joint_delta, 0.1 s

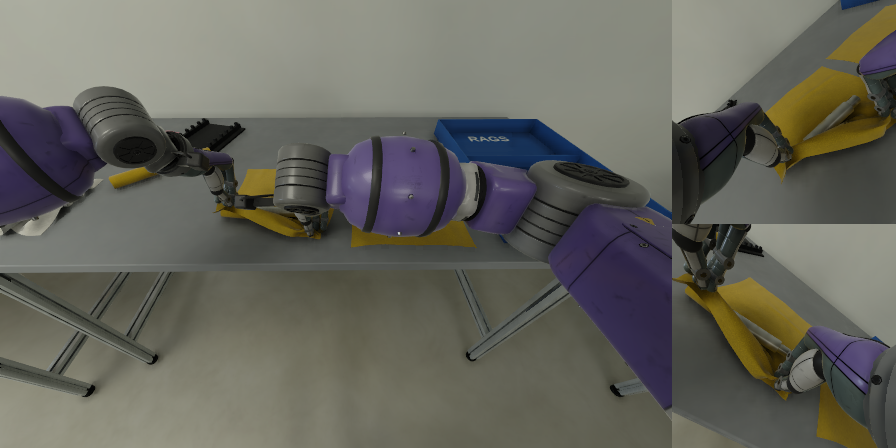R joints 109 16 -86 103 41 -90 86, 531 54 876, 2 0 -100, 100 1 2, 0, tips 14 38 126, 22 50 126, 4 49 126, -13 47 121. L joints 117 61 -86 110 63 -63 45, 566 219 918, 0 0 -100, -98 18 0, 0, tips 15 -45 124, 21 -51 126, 6 -46 125, -13 -47 122. Torso joints 358. Base. Head 0 46. Camera 187 0 1239, 70 0 -72, 0 -100 0

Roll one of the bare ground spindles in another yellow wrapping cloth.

R498501498500498502500500t502515495i499492497m501497498r500500500 L500500500499500500500500t504467481i498523489m499510494r500500500 B500500500 E500499
